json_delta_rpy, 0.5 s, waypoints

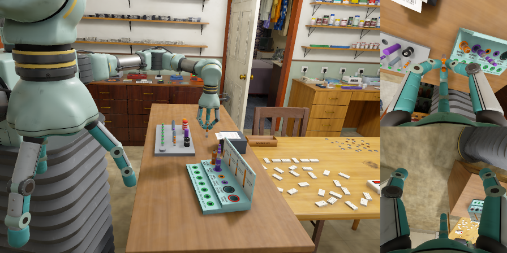R 379 -358 381, 0 0 -100, 0 100 0, 142, tips 0 -82 147, 71 41 147, -71 41 147. L 497 428 177, 0 0 -100, 90 -43 0, 7, tips 0 12 146, 9 -6 146, -9 -5 146. Base. Camera 579 -617 592, -14 92 -37, 98 17 4

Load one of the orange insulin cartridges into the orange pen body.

{"right": {"position": {"x": 0.4, "y": -0.7, "z": -0.3}, "rotation": {"roll": 0.1, "pitch": 0.1, "yaw": 0.0}}, "left": {"position": {"x": 42.9, "y": -62.9, "z": -17.8}, "rotation": {"roll": -0.3, "pitch": -0.1, "yaw": 2.5}, "grip": 0.00, "thumb": {"thumb_x": 0.0, "thumb_y": -6.7, "thumb_z": -3.9}, "index": {"index_x": -8.3, "index_y": 6.4, "index_z": -5.0}, "middle": {"middle_x": 9.6, "middle_y": 4.7, "middle_z": -5.7}}, "base": {"forward": 0.2, "left": -0.6, "turn_left": 0.0}}
